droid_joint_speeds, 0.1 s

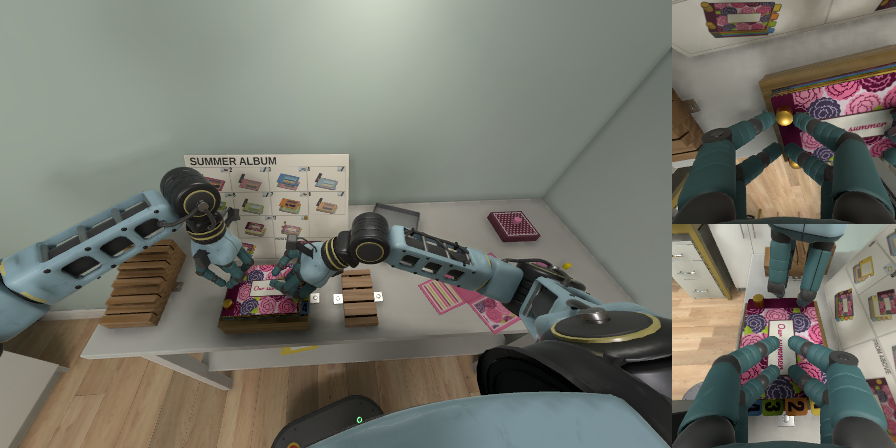R joints 25 45 -46 129 61 -56 78, 398 -7 101, 25 73 -64, 95 -32 0, 8, tips 18 -12 131, 19 12 131, -19 12 131, -19 -13 131. L joints 76 30 -80 97 -99 99 -55, 450 99 94, -8 6 -100, -50 -86 -1, 17, tips 18 17 129, 19 -17 130, -19 -9 127, -19 8 127. Torso joints 668. Base. Head -20 49. Camera 126 -27 566, 62 -23 -75, -34 -94 0

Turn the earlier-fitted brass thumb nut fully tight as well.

[0.34, 0.02, 0.08, 0.37, -0.12, -0.64, 0.52, 0.93, 0.000, 0.000, 0.000, 0.000, 0.000, 0.000, 0.000, 0.000, 0.000, 0.000, 0.000, 0.000, 0.18, 0.20, 0.18, 0.31, 0.18, 0.19, 0.11, 0.58, -0.001, 0.160, 0.011, 0.000, -0.130, 0.010, 0.000, -0.170, 0.020, 0.000, 0.160, 0.020, 0.001, 0.000, 0.000, 0.00, 0.00, 0.00]
